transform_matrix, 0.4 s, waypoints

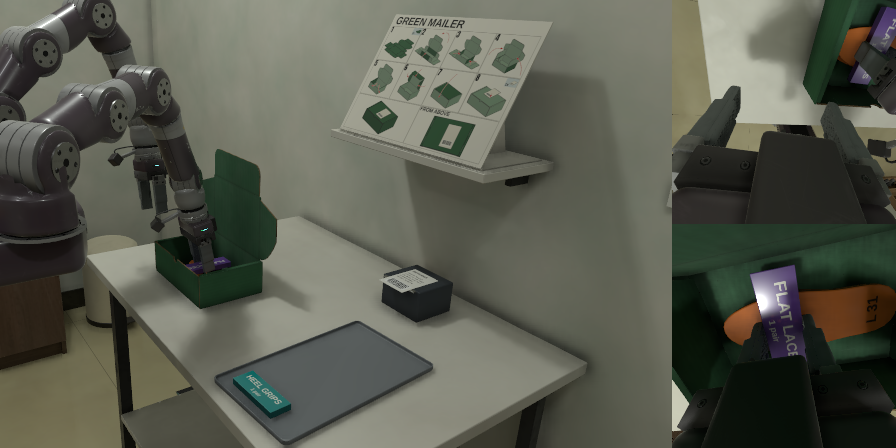R 471 114 40, 18 -1 -98, 0 -100 1, 41. L 417 285 146, 1 -17 -99, 0 -99 17, 94. Base. Camera -112 -1125 632, 59 74 -33, 79 -61 5
right matrix: 0.984 0.002 0.177 0.471 0.003 -1.000 -0.007 0.114 0.177 0.008 -0.984 0.040; gripper: 0.041
left matrix: 1.000 -0.001 0.013 0.417 0.001 -0.985 -0.172 0.285 0.013 0.172 -0.985 0.146; gripper: 0.094
base: 0.000 0.000 0.000

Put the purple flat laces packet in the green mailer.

right matrix: 0.984 0.002 0.177 0.471 0.003 -1.000 -0.007 0.114 0.177 0.008 -0.984 0.039; gripper: 0.051
left matrix: 1.000 -0.002 0.013 0.418 0.001 -0.985 -0.172 0.285 0.013 0.172 -0.985 0.145
